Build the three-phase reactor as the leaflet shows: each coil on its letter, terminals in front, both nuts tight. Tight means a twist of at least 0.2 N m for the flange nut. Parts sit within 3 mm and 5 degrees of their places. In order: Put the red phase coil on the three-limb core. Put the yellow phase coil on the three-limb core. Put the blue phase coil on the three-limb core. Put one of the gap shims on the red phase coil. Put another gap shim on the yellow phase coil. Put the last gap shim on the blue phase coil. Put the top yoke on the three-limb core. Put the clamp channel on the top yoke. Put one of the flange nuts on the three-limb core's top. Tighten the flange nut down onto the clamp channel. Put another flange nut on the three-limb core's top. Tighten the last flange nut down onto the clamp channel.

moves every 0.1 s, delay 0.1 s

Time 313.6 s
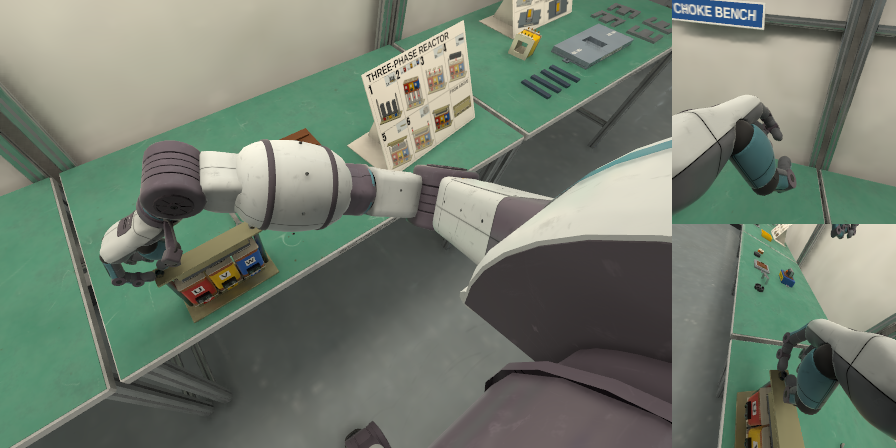C556 R415639318499600500401499490000t514547634i536566635m509556587e547618346 L303587303511567573584533457018t524469634i525414635m508446593e355541144

Rt509504497i495497497
Rt509505497i495497497
Rt509506496i495496496
R500501499t508506496i497495497
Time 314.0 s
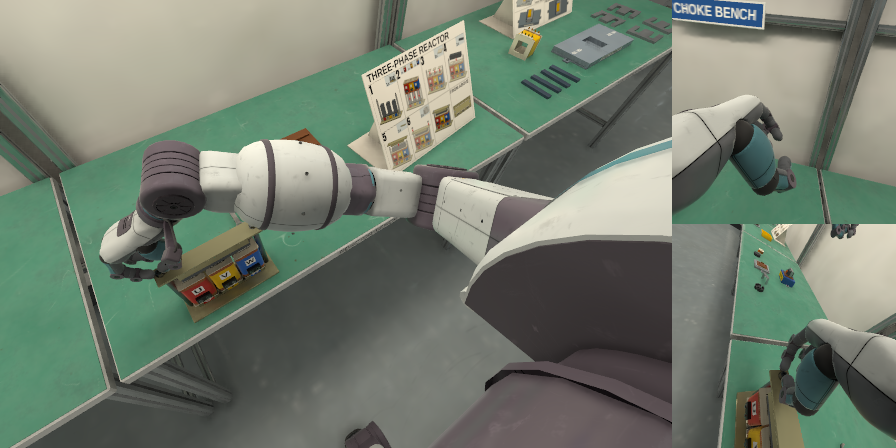C556 R415640317499600500401499490000t519544635i530569636m509556587e547618346 L303587303511567573584533457018t524469634i525414635m508446593e355541144

Rt507507496
Rt504500499i499501500
Rt502498499i499504500
Rt501496499i499506500
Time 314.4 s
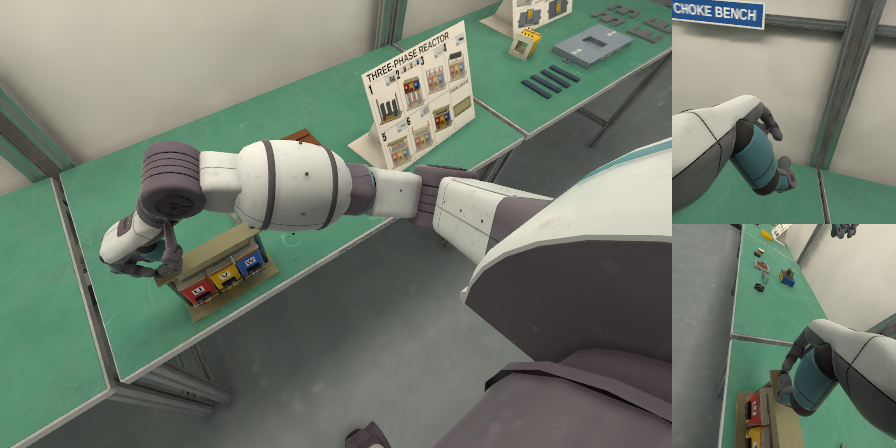C556 R415640317499600499401499490000t524543634i527570636m509556587e547618346 L303587303511567573584533457018t524469634i525414635m508446593e355541144

Rt498496499i501505499
Rt494498500i506501500
Rt489503500i510497500
Rt488506500i510494500
